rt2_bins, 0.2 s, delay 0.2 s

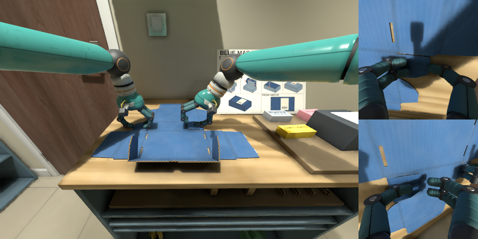R 587 -45 19, 8 47 -88, -5 88 47, 26, tips 0 -19 128, 12 24 130, -12 24 130. L 589 160 3, 9 -7 -99, -1 100 -7, 37, tips 0 27 131, 12 -29 131, -12 -24 131. Base. Head 0 31. Camera 196 0 277, 85 0 -52, 0 -100 0

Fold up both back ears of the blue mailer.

0 128 113 142 128 128 128 190 128 127 128 128 128 128 128 128 128 128 129 128 126 128 128 214 128 127 127 128 130 128 128 128 128 128 128 128 128 128
